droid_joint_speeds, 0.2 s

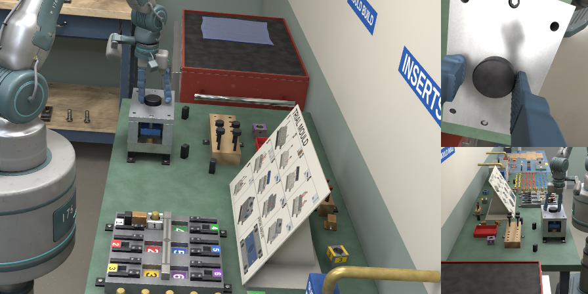R joints -64 25 117 0 38 -37, 234 425 154, 0 0 -100, -98 -20 0, 59. Torso joints 276. Base. Camera 658 -1260 967, -10 87 -48, 98 17 11

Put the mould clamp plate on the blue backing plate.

[0.00, -0.02, 0.03, 0.00, -0.01, 0.00, 0.34, 0.000, 0.000, 0.000, 0.00]
